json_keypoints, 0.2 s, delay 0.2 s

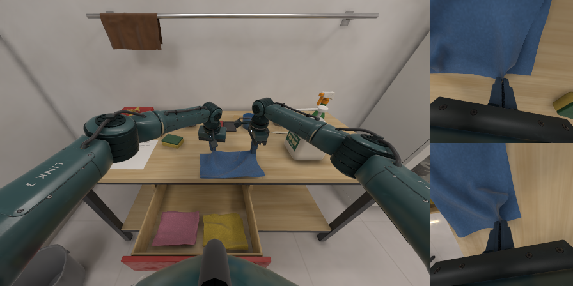R 607 -175 790, 0 0 -100, 100 5 0, 3. L 629 7 788, 23 -2 -97, 13 99 1, 2. Base. Head 0 38. Camera 116 0 1218, 79 0 -62, 0 -100 0
{"right": {"points": [607.3, -175.2, 910.4, 596.2, -175.5, 790.4, 618.7, -174.3, 790.4]}, "left": {"points": [601.2, 9.8, 905.1, 630.3, 17.9, 788.4, 627.4, -4.1, 788.3]}, "base": [0.0, 0.0, 0.000], "head": [-0.001, 0.663]}

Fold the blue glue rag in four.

{"right": {"points": [607.4, -174.8, 911.6, 595.7, -175.1, 791.6, 619.4, -173.9, 791.6]}, "left": {"points": [597.3, 19.3, 907.0, 625.9, 29.8, 790.3, 624.3, 6.4, 790.2]}, "base": [0.0, -0.1, 0.000]}
